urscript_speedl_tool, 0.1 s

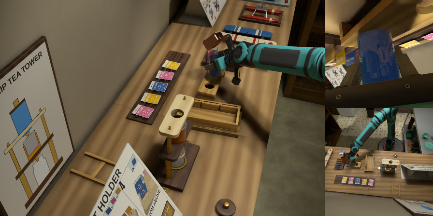R 209 846 1203, -42 64 64, -83 0 -55, 55. Base. Camera 918, 0 67 74, 100 0 0

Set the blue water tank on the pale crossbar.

speedl(in_tool([-0.080, -0.001, -0.068, 0.00, 0.00, 0.00]), a=5)
rq_move(148)
set_base([0.000, 0.000, 0.00])
